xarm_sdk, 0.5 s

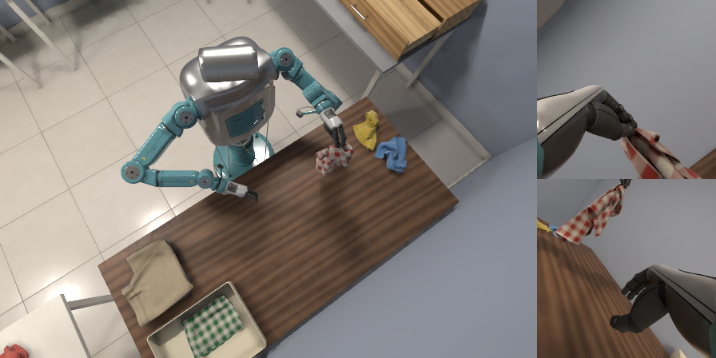R 451 -182 198, 40 29 -87, 70 52 49, 45, tips 15 17 124, 21 76 125, 4 77 125. L 527 187 464, 76 -6 -64, -64 4 -77, 0, tips 12 -40 125, 21 -44 123, 5 -51 126. Base. Camera 752 -287 1487, -24 16 -96, 55 83 0
right.set_servo_cartesian([450.6, -182.2, 197.6, 150.5, 0.0, 126.6])
right.set_gripper_position(395)
right.move_thumb(15.1, 17.1, 124.3)
right.move_index(21.2, 76.5, 125.3)
right.move_middle(4.1, 76.9, 125.4)
left.set_servo_cartesian([527.5, 186.7, 463.6, -130.0, -0.5, -94.4])
left.set_gripper_position(0)
left.move_thumb(11.8, -40.0, 124.8)
left.move_index(20.8, -44.2, 123.5)
left.move_middle(5.4, -51.0, 126.4)
base.move(0.0, 0.0, 0.0)

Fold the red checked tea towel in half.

right.set_servo_cartesian([442.4, -194.1, 201.6, 146.2, 0.0, 129.5])
right.set_gripper_position(393)
right.move_thumb(15.2, 17.2, 124.3)
right.move_middle(4.1, 76.5, 125.4)
left.set_servo_cartesian([527.7, 121.7, 560.3, -125.9, -0.2, -98.9])
left.move_thumb(18.6, -69.9, 111.8)
left.move_index(18.8, -30.9, 116.5)
left.move_middle(4.9, -39.9, 119.9)
base.move(0.1, 0.2, 0.0)
